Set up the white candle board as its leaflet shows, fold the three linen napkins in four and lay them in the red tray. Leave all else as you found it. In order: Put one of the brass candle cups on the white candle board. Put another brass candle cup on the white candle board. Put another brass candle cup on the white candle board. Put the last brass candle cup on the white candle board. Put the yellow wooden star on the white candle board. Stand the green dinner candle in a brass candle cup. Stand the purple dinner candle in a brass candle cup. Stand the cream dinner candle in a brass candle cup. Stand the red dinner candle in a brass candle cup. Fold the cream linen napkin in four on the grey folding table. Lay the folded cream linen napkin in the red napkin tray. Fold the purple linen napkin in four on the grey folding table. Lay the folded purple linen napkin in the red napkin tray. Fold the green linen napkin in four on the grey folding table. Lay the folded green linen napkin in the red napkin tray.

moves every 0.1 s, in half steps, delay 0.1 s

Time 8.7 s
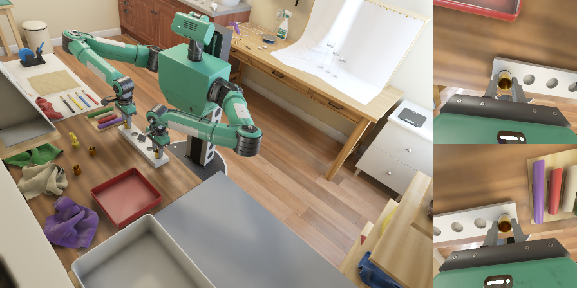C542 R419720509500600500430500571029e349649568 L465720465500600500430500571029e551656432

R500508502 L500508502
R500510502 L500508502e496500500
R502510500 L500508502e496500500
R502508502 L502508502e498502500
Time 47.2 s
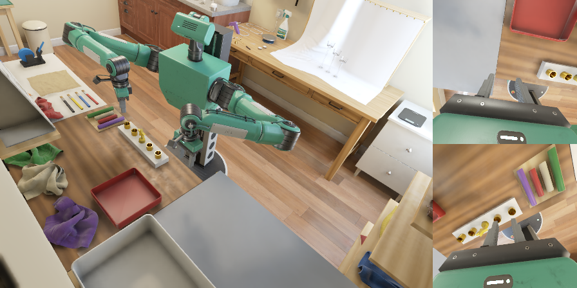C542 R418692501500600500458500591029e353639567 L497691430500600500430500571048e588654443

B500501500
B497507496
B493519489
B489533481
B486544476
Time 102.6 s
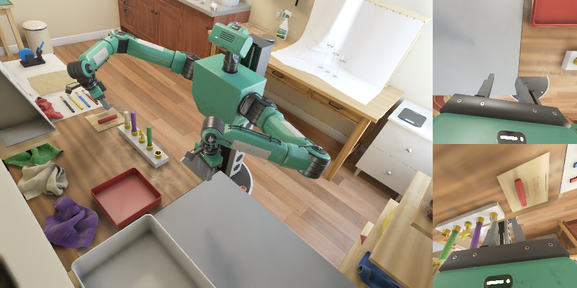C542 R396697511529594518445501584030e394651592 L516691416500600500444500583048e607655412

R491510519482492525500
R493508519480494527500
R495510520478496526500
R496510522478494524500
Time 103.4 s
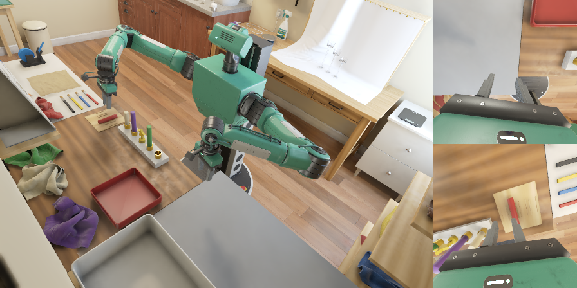C542 R393703519489599489437502578030e396653617 L516691416500600500444500583048e607655412

R504512526478494524500
R504512526478494524500
R506510527478494524500e521520562
R506510527480494525500e522522558
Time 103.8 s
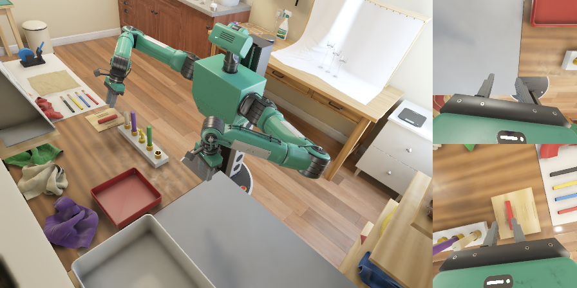C542 R394706525472592472433502574030e399659631 L516691416500600500444500583048e607655412

R504512524480496525500
R504518520480496523500
R505526518482496521500
R505540514489496513500
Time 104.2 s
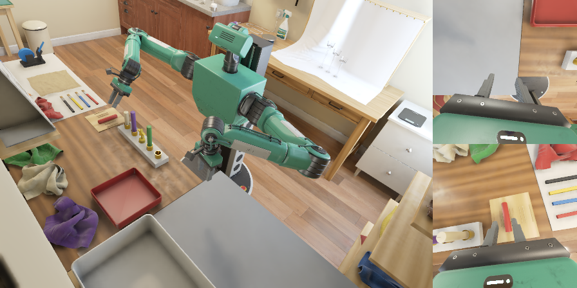C542 R395709530457580458430500572030e405665644 L516691416500600500444500583048e607655412

R503552510496498504500
R504548506
R502532502
R502514500
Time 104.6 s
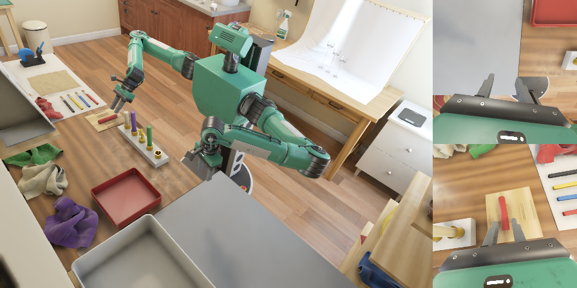C542 R395720532455577454429500571030e407670649 L516691416500600500444500583048e607655412

hold
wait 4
R500498500
hold
hold
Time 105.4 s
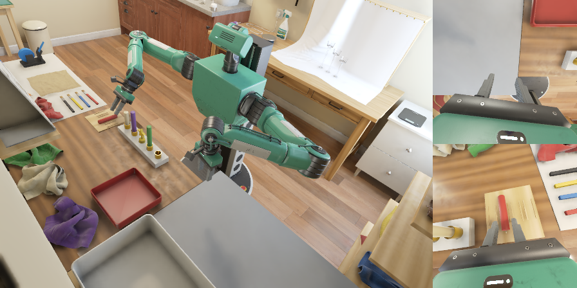C542 R395721532455577455429500571030e407671648 L516691416500600500444500583048e607655412

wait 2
R502502500
R502506500
R500508500
R500510500
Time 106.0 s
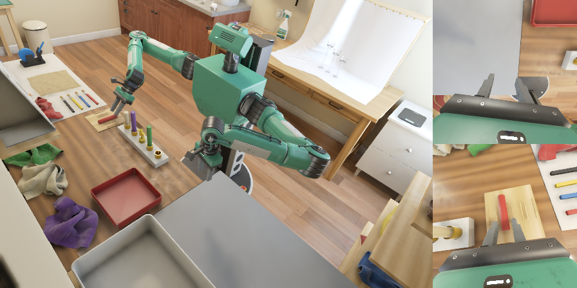C542 R395722531455577455429500571030e406671648 L516691416500600500444500583048e607655412

R502510500
R502508500
R500508500
R500510500
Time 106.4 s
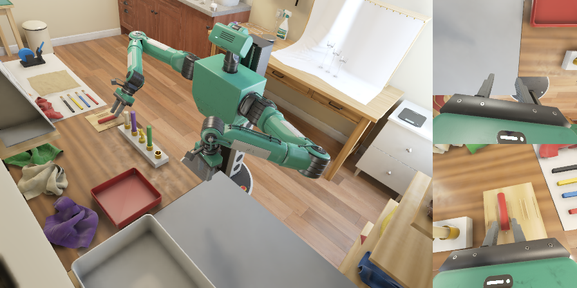C542 R395724531455577455429500571030e406671648 L516691416500600500444500583048e607655412

R500510498
R498508498
R498508500
R500508500
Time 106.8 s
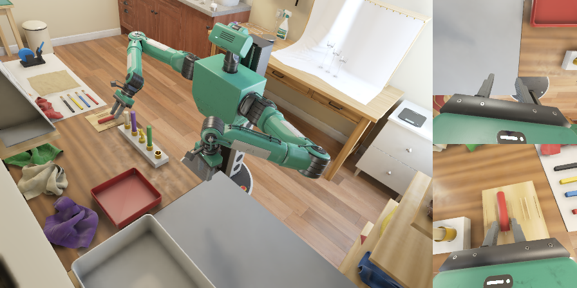C542 R395727531455577455429500571030e406672647 L516691416500600500444500583048e607655412

R500506500
R500502500
R500500500
hold
hold
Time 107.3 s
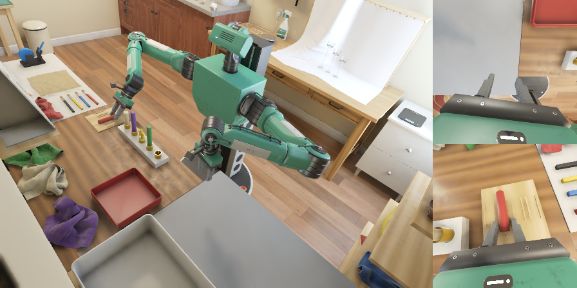C542 R394728530455577455429500571030e405672646 L516691416500600500444500583048e607655412

R502498500500500500492
hold
hold
R502498502500500500492
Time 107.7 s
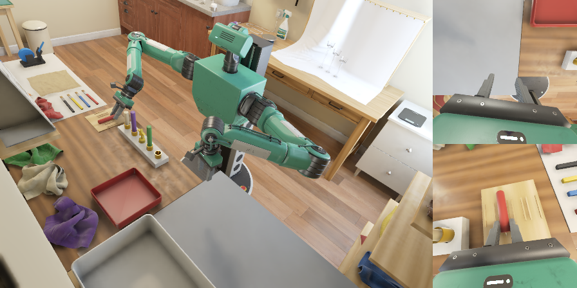C542 R394728530455577455429500571022e405672646 L516691416500600500444500583048e607655412

hold
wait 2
R500498500500500500492
hold
hold
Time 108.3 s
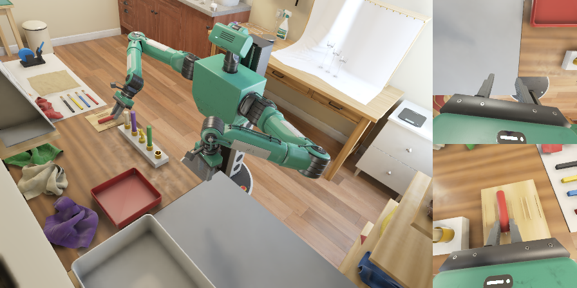C542 R394728530455577455429500571020e405672646 L516691416500600500444500583048e607655412

R502480502
R502460500
R500438496e500478500
R496424494
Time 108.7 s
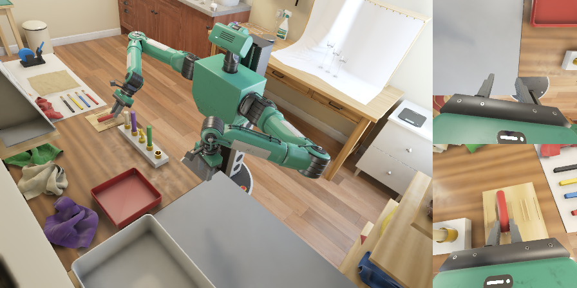C542 R394722530455577455429500571020e406670647 L516691416500600500444500583048e607655412

R495428488506502494500
R497444482513504485500
R498458474518506479500
R496464472522506476500
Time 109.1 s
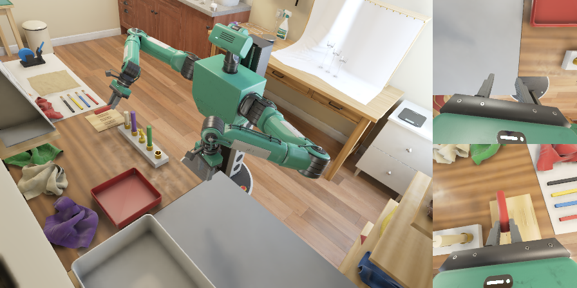C542 R393709527459581459430501572020e404665642 L516691416500600500444500583048e607655412

R496468472522506476500
R496466472520506475500
R496468470522506476500
R498468470522506476500
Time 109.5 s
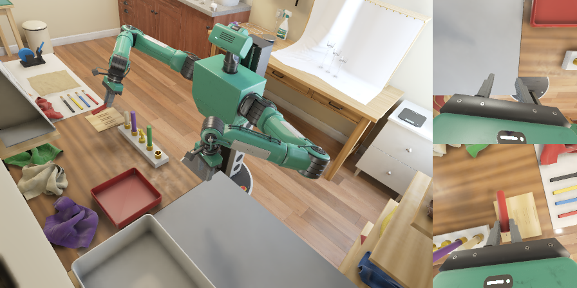C542 R392702521474593475434502575020e399656627 L516691416500600500444500583048e607655412

R500468470520506475500
R502468470520506475500
R506470468522506476500
R508474469522506476500e496474419
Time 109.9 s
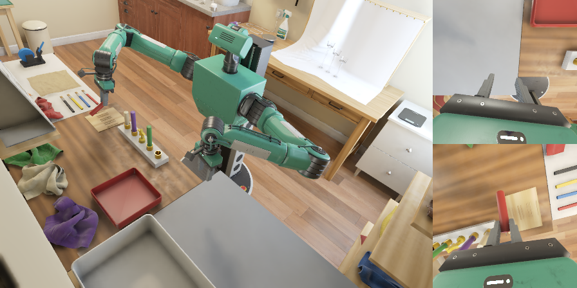C542 R392695513492599491438502578020e396650611 L516691416500600500444500583048e607655412

R512476469520506475500e500476422
R518478467520506475500
R527478458520504475500
R538476445520502475500
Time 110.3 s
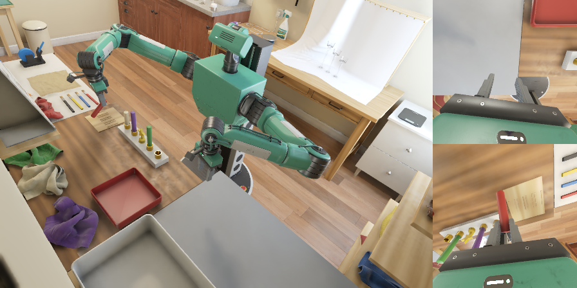C542 R395690505515598509442501582020e396644590 L516691416500600500444500583048e607655412

R551480438518502477500
R561488436516502479500
R569494437514502479500e521504407
R573498439514502479500e525506412
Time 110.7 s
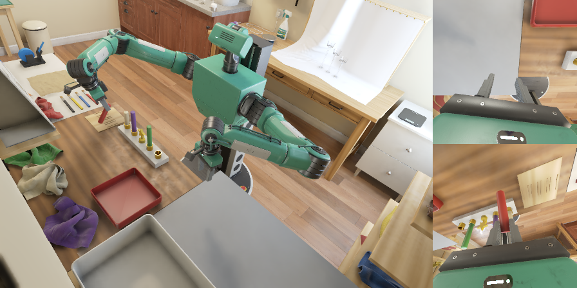C542 R405686492530593521443500582020e398644574 L516691416500600500444500583048e607655412

R573500441511502481500e524514416
R573500441511502481500e528516416
R573500441513502481500
R573500441513500481500
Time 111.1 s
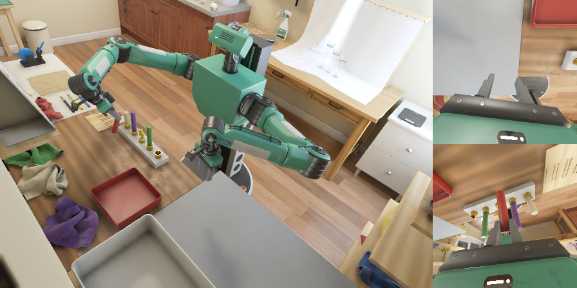C542 R421687478544585529445500583020e404646555 L516691416500600500444500583048e607655412

R572502443512500479500
R572502443512502479500e546526419
R576500448514502479500e554514424
R581500458514502479500e553502432
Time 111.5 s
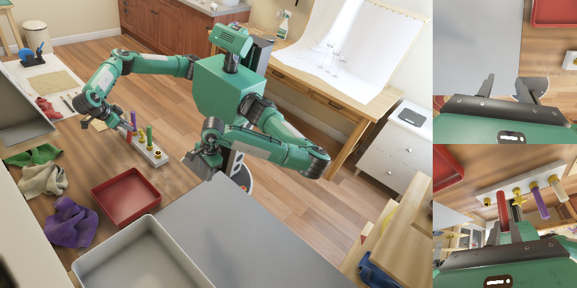C542 R437687464557573537445500584020e413651537 L516691416500600500444500583048e607655412

R583506484509502487500e531492464
R583510510
R574512528500500498500
R558512532
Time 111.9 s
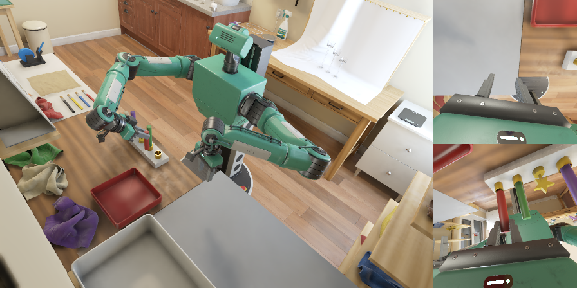C542 R456689459564564542446500584020e419650530 L516691416500600500444500583048e607655412

R532518522
R511520511
R502514506
hold
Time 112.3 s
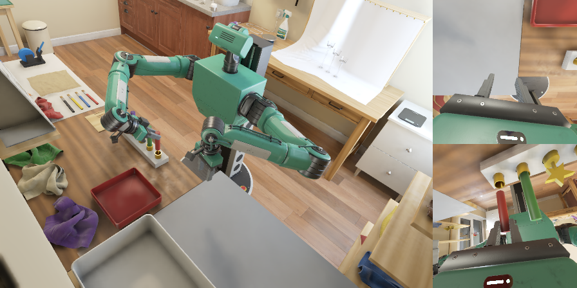C542 R464693463565564542446500584020e416651533 L516691416500600500444500583048e607655412

R500498504
hold
hold
hold
